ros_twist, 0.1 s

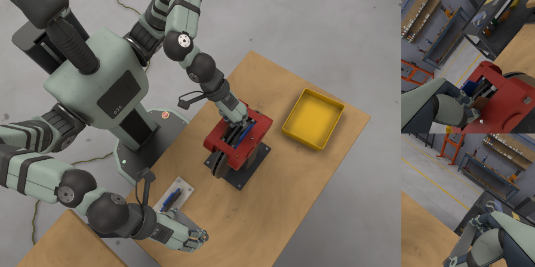R 569 -159 360, 0 30 -95, 100 1 1, 70, tips 13 0 105, 18 83 106, 3 83 106, -10 80 102. L 486 123 292, -1 0 -100, -100 -1 1, 0, tips 13 -31 105, 18 -43 106, 3 -45 105, -10 -44 102. Base. Camera 671 -116 1010, -31 21 -93, 77 62 -12

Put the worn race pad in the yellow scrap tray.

right_twist: {linear: {x: 0.000, y: 0.000, z: 0.000}, angular: {x: 0.00, y: 0.00, z: 0.00}}
right_gripper: {position: 0.055}
right_thumb: {thumb_x: 0.000, thumb_y: 0.000, thumb_z: 0.000}
right_index: {index_x: 0.000, index_y: 0.000, index_z: 0.000}
right_middle: {middle_x: 0.000, middle_y: 0.000, middle_z: 0.000}
right_ring: {ring_x: 0.000, ring_y: 0.000, ring_z: 0.000}
left_twist: {linear: {x: 0.004, y: -0.001, z: 0.032}, angular: {x: 0.00, y: 0.00, z: 0.00}}
left_gripper: {position: 0.000}
left_thumb: {thumb_x: 0.000, thumb_y: 0.000, thumb_z: 0.000}
left_index: {index_x: 0.000, index_y: 0.000, index_z: 0.000}
left_middle: {middle_x: 0.000, middle_y: 0.000, middle_z: 0.000}
left_ring: {ring_x: 0.000, ring_y: 0.000, ring_z: 0.000}
cmd_vel: {linear: {x: 0.000, y: 0.000}, angular: {z: 0.00}}
